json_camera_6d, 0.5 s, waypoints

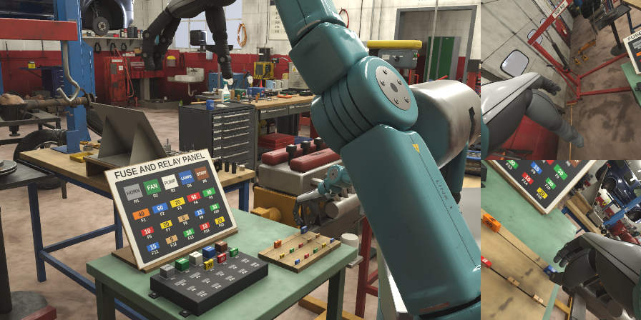R 220 217 1529, -7 95 29, -75 -24 61, 21, tips 15 29 124, 24 64 126, 7 65 125. L -77 -142 675, -11 96 26, 97 16 -16, 96, tips 15 12 123, 21 -106 124, 4 -106 125. Base. Camera 639, 2 -97 -25
{"right": {"position": [0.220, 0.217, 1.529], "rotation": [-0.655, 0.177, -0.735, -0.753, -0.241, 0.613], "gripper": 0.021, "thumb": [0.015, 0.029, 0.124], "index": [0.024, 0.064, 0.126], "middle": [0.007, 0.065, 0.125]}, "left": {"position": [-0.077, -0.142, 0.675], "rotation": [0.194, -0.238, 0.952, 0.975, 0.157, -0.159], "gripper": 0.096, "thumb": [0.015, 0.012, 0.123], "index": [0.021, -0.106, 0.124], "middle": [0.004, -0.106, 0.125]}, "base": [0.000, 0.000, 0.000]}

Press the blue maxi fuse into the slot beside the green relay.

{"right": {"position": [0.221, 0.227, 1.532], "rotation": [-0.655, 0.176, -0.735, -0.753, -0.241, 0.613], "gripper": 0.013, "thumb": [0.015, 0.034, 0.124], "index": [0.024, 0.059, 0.125], "middle": [0.007, 0.061, 0.125]}, "left": {"position": [-0.077, -0.142, 0.675], "rotation": [0.194, -0.238, 0.952, 0.975, 0.157, -0.159], "gripper": 0.096, "thumb": [0.015, 0.012, 0.123], "index": [0.021, -0.106, 0.124], "middle": [0.004, -0.106, 0.125]}, "base": [0.000, 0.000, 0.000]}
